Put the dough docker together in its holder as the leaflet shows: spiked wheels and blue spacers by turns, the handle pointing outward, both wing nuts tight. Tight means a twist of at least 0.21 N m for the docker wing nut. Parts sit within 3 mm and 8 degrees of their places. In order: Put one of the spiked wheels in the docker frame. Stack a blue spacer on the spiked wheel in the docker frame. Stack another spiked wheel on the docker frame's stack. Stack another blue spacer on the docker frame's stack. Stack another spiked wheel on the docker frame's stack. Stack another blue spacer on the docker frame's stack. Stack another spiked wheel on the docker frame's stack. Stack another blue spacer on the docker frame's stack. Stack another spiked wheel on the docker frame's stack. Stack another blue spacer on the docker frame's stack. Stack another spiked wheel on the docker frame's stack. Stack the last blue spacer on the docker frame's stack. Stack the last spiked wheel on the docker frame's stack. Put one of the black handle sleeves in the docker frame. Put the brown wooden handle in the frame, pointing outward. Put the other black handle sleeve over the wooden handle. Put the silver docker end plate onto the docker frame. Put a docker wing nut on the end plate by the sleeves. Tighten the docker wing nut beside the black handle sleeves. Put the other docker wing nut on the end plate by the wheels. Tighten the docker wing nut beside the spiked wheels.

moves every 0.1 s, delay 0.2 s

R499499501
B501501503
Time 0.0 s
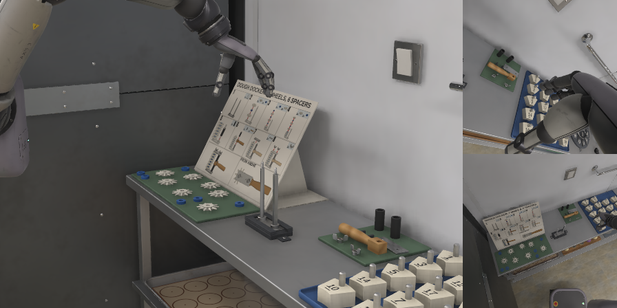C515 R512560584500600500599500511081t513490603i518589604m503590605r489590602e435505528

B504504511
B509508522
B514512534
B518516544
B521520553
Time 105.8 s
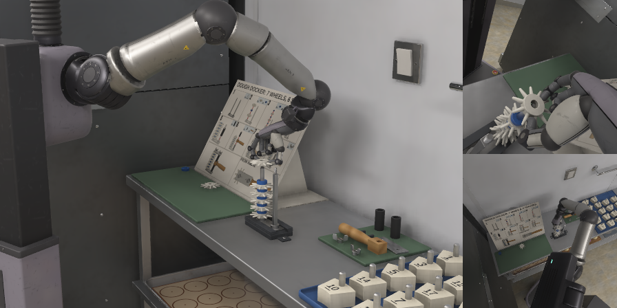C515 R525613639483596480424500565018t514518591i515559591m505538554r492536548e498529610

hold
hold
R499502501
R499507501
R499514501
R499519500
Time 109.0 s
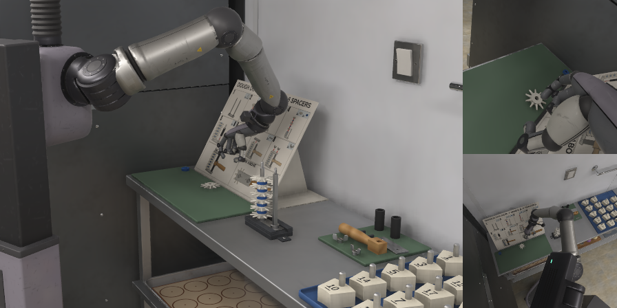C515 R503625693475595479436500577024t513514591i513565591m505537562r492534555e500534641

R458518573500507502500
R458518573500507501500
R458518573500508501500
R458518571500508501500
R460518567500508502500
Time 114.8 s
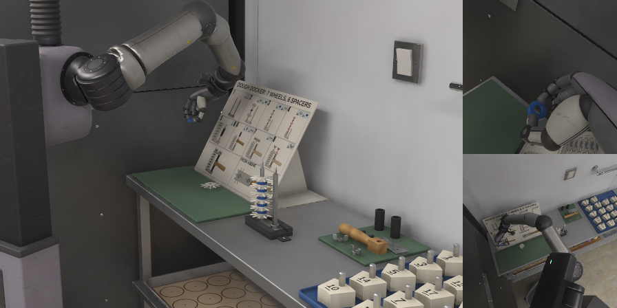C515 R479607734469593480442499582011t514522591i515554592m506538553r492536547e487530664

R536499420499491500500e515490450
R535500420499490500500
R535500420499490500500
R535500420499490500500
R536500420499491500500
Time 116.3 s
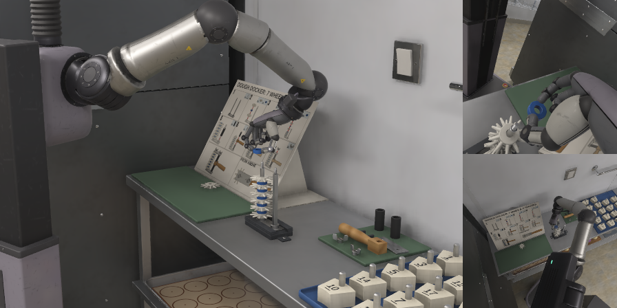C515 R522607641478593470417498556011t514522591i515554592m506538553r492536547e498529612

R500515498
R500511499
hold
hold
hold
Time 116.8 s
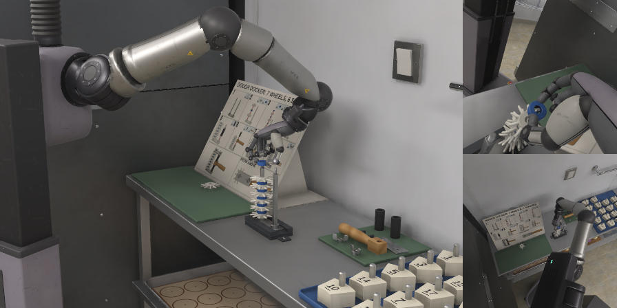C515 R524613638479593469416499555011t514522591i515554592m506538553r492536547e500532612

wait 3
R498499501
hold
hold
R499500501
hold
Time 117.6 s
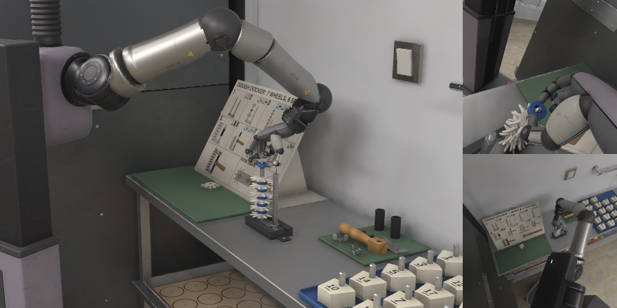C515 R523613638479593469416499555011t514522591i515554592m506538553r492536547e500532612

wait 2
R499504501
R499509501499500499500
R499514500
R499515500
R499511500500500499500
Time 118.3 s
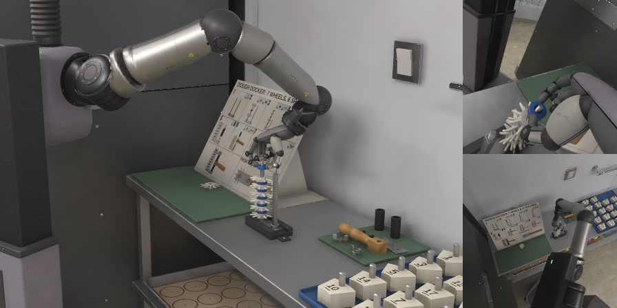C515 R524615638480593469416500555011t514522591i515554592m506538553r492536547e501533612

hold
hold
hold
hold
Rt500502499i500497499
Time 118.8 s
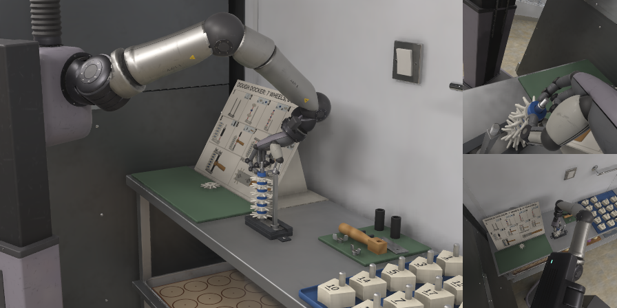C515 R524619638480593469416501555011t514523591i515554592m506538553r492536547e502535613

R499498500t500499500i500499500
Rt500498500i500501500
R499496501t500497500i500503500
R502490506t500496500i500504500
R504483514t499492501i499509500m500499502r500499502
R499480532501502500500t498489500i498512499m500500505r500499504
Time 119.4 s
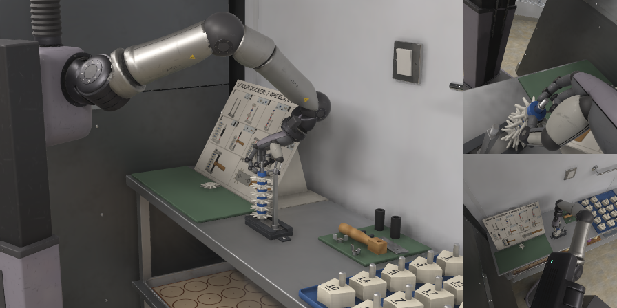C515 R524618638480593469416501555014t514521591i515556592m506538553r492536547e501535613

R490482550501505499500t498492500m500500505r500498505
R479493563502508499500m499500505r500499505
R471504569502509498500t500499500m499500504r500499505
R466518570502510498500m500499504
R465527569503510498500r500500502
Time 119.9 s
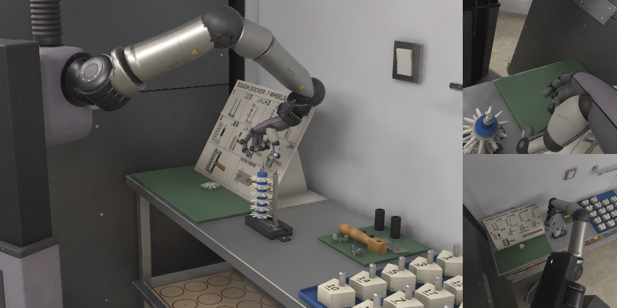C515 R521613655480593471420501559031t512509591i513569591m505537559r492534552e501532619

R465533568503511498500
R465535567503511498500
R465536567503511498500
R465537566503510497500
R466537565503510497500
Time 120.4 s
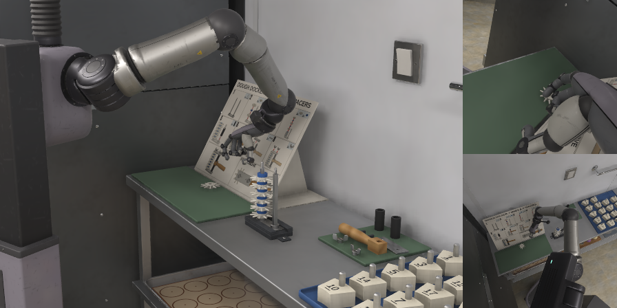C515 R507624683478595476429501570031t513509591i513569591m506536562r492534555e502534632

R468536561503510497500
R475534547502508498500
R483531531
R491521515
R496511506
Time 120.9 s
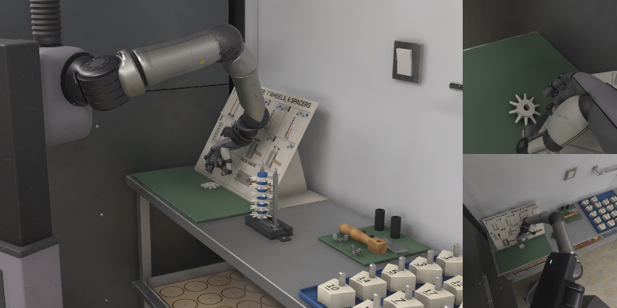C515 R495639707479596481438502578031t513509591i513569591m506536562r492534555e501543650

hold
hold
hold
R498504499500502500500
R498509498500503500500
R498513498
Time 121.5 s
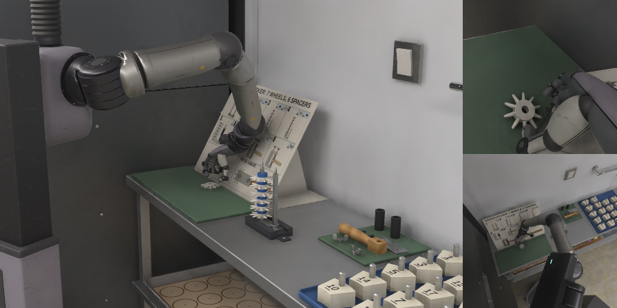C515 R493643709479596482439501579031t513509591i513569591m506536562r492534555e501548653

R499513498
R499510499
hold
hold
Rt499500500
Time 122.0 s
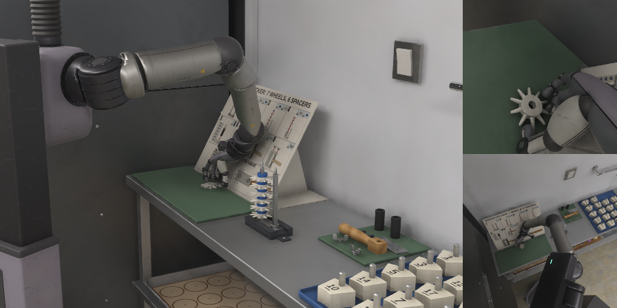C515 R493648709478596483441501581031t513509591i513569591m506536562r492534555e501551653

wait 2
Rt500504499i500495500
Rt501504499
hold
Rt501505500i501495500
hold
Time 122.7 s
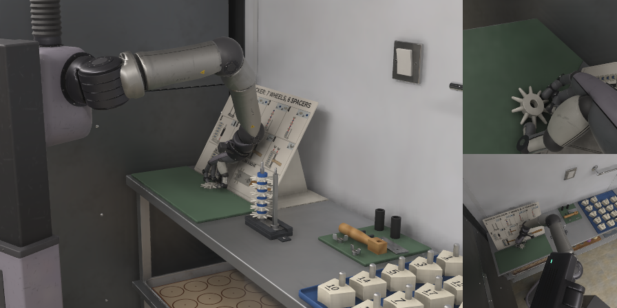C515 R493648709478596483441501581026t513512590i513565591m506536562r492534555e501551653

Ri500495500
Rt500499500i499500500
Rt499500500i500498500m500500499r500500499
Rt500502499i501497499m500500497r500500497
hold
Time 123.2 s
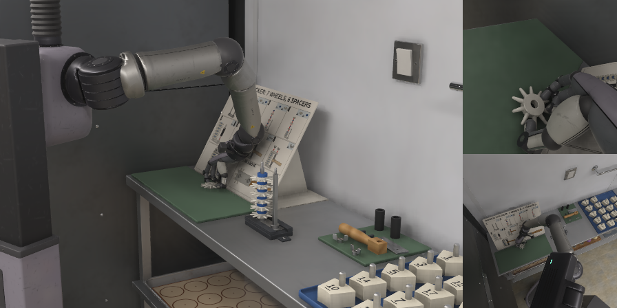C515 R493648709478596483441501581021t514515591i514562591m506536562r492534555e501551653

Rt501504499i501495499m500500497
Rm500500497r500500498
Rt500503500r500500498
Rt500504499i500496499m500500497r500500498
Rr500500498
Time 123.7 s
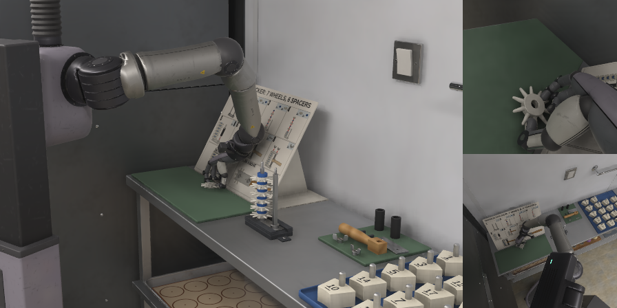C515 R493648709478596483441501581018t514517590i514559591m506536558r492534552e501551653

hold
R499497499i501495499m500501499r500501499
R499488496
R499475489e500477489
R500460473501498499500m500500499r500501499e500461474
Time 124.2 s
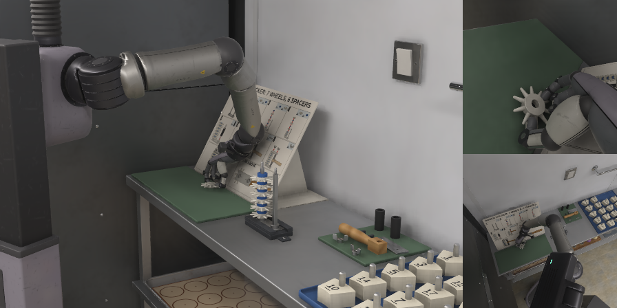C515 R493648709478596483441501581017t514518590i514560591m506537555r492534549e501551653

R501449456501496499500
R502443444501495500500
R501440438500494500500
R501439437500494500500
R502440436500494500500
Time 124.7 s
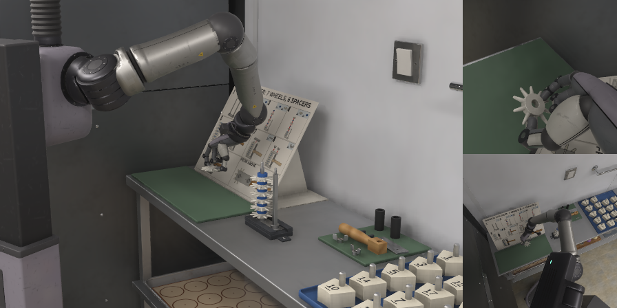C515 R494630694480597483438501579017t514519590i514560592m506537554r492535548e501537641

R510446434500494500500
R520455432500493500500
R535471432499493501500e485490460
R548486434499493501500e494497482
R557497437499493500500e502502501
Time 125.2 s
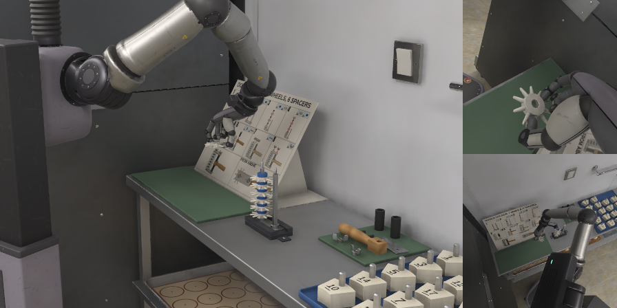C515 R499609668482597483432500573017t514519590i514560592m506537554r492535548e494521615

R559501441500493500500e509510505
R550503450500494500500
R538505462500495500500
R523508476
R511511488499498499500
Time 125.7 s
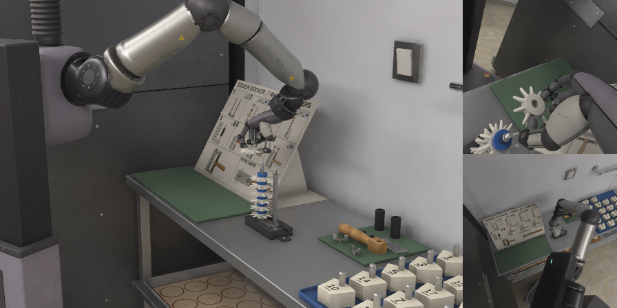C515 R521607644482597483426499567017t514519590i514560592m506537554r492535548e494522611

R504514496
R501515499
R500511500
hold
hold
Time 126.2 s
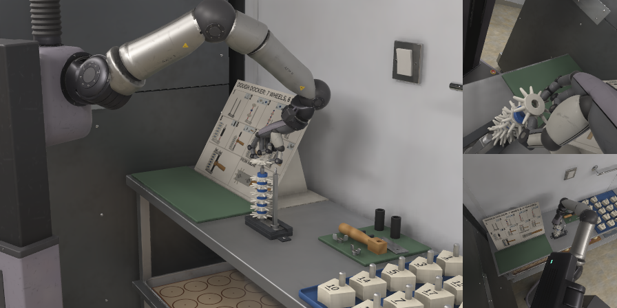C515 R525613639483597482424499565017t514519590i514560592m506537554r492535548e497528610

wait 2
R499500500501500501500
R499501500502500501500
R498504500
R499507500
R499508500
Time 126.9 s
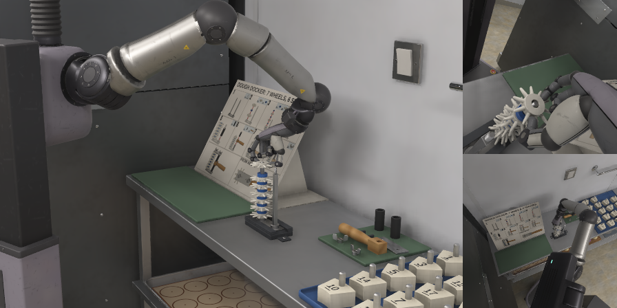C515 R525614639483597482424498565017t514519590i514560592m506537554r492535548e498529610

R499508500
R499506500
hold
hold
hold
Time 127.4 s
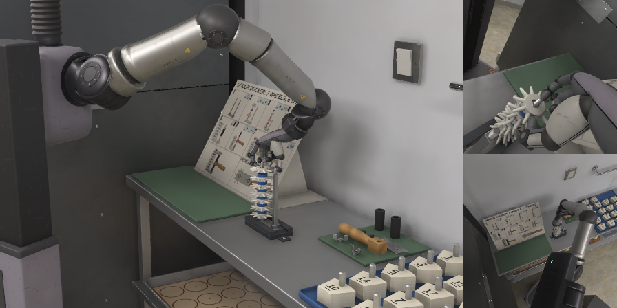C515 R525617639482597483424498565017t514519590i514560592m506537554r492535548e499531610

hold
R499499501t500501500i500497499
R499498501t500499500i500499500
Rt500498500i500502500
R499496501t500497500i500503500
R501490502t500496500i500504500
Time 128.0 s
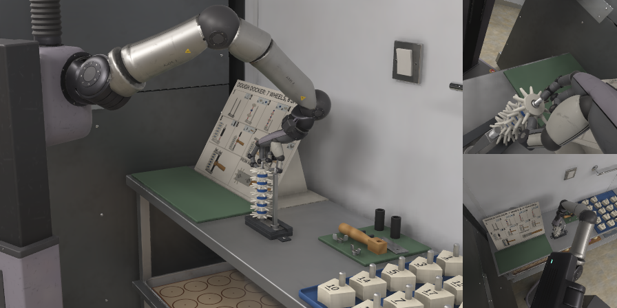C515 R525617639483597483424498565018t514518590i514560592m506537554r492535548e499531610

R504484507500501500500t498496500i499505500m500500502r500499502
R509478519500505500500t498496500m500500505r500499504
R511477533500511500500t499498500r500499505
R507483549500522500500t501500500m500500505r500499505
R501490557500531500500m500500504
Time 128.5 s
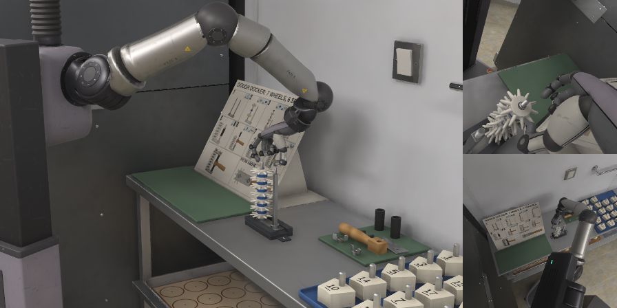C515 R527612643482597484426498567026t512512590i513566592m506537557r492534551e499530611

R496496553501532500500
R495498541501527500500
R496499525501517500500
hold
hold
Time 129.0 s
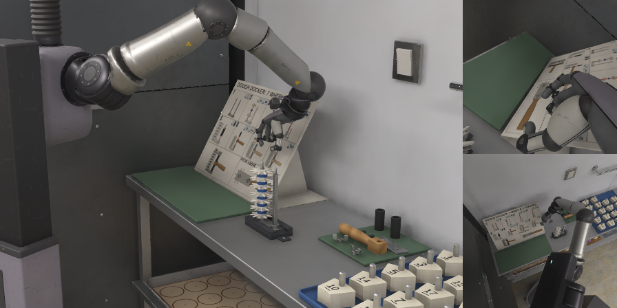C515 R527609663477597491456498590026t513513590i513566592m506537562r492533555e498527615

hold
hold
R499499500
B498496501
B493488503
B488479506
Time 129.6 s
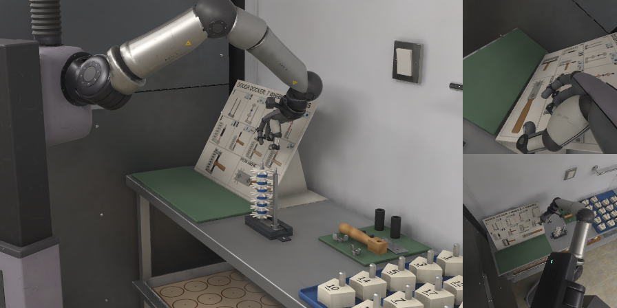C515 R527609664477597493460497592026t513513590i513566592m506537562r492533555e498526615

B484472508
B480464509
B476457511
B472451513
B470447514
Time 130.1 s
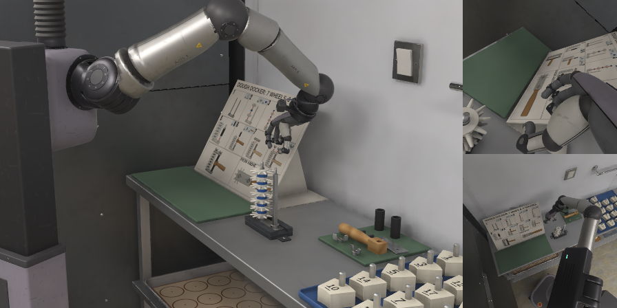C515 R532609655477597492458497591026t513513590i513566592m506537562r492533555e504526605

B468443515
B467441516
B466439516
B466439516
B467440516
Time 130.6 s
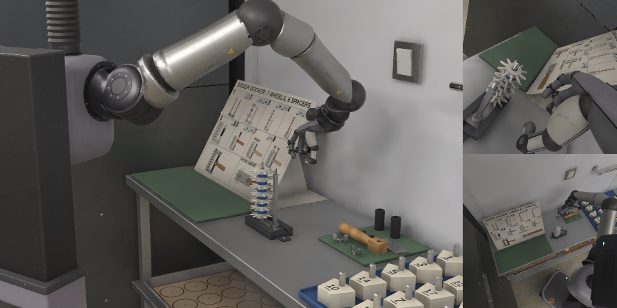C515 R546609630478597491452497588026t513513590i513566592m506537562r492533555e519526581

B468443516
B470446515
B472451513
B476457511
B479463510
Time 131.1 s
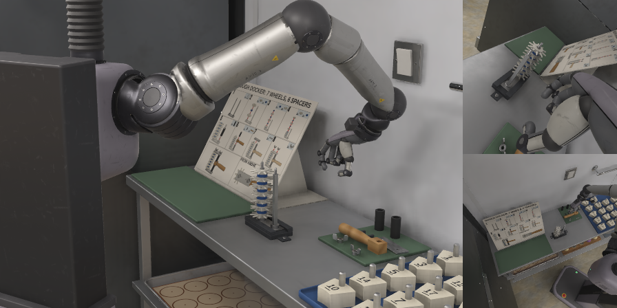C515 R561609606478597490447497585026t513513590i513566592m506537562r492533555e537526556

B483470508
B488479506
B493487503
hold
hold
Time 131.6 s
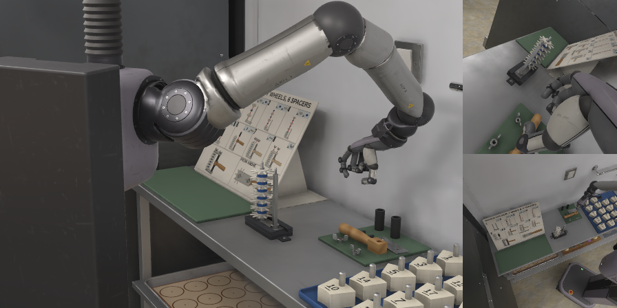C515 R570609594478597489445497583026t513513590i513566592m506537562r492533555e549526541

B500500500
Rt500500502i500501502m500500502
Rt500496507i501506508m499501512
Rt502488512i502515512m498514531
Rt501481511i505519510m499534539
